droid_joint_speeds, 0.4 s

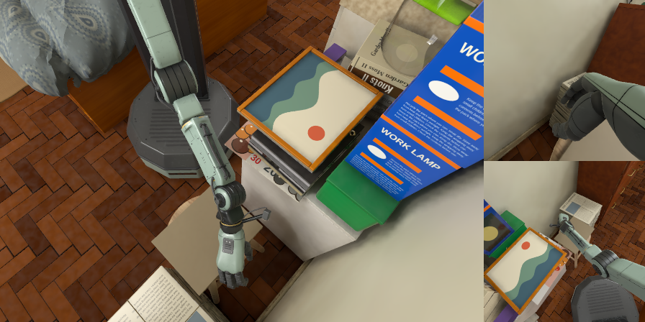R joints -26 31 43 -34 -32 73, 757 292 498, 24 29 -93, 94 -32 14, 50, tips 19 21 149, 27 91 150, 5 91 150, -16 92 145. Torso joints 429. Camera 812 266 1423, -41 2 -91, 2 100 1

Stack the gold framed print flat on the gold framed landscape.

[0.02, -0.06, -0.05, -0.10, 0.11, 0.11, 0.57, 0.000, 0.000, 0.000, 0.000, 0.000, 0.000, 0.000, 0.000, 0.000, 0.000, 0.000, 0.000, 0.000]
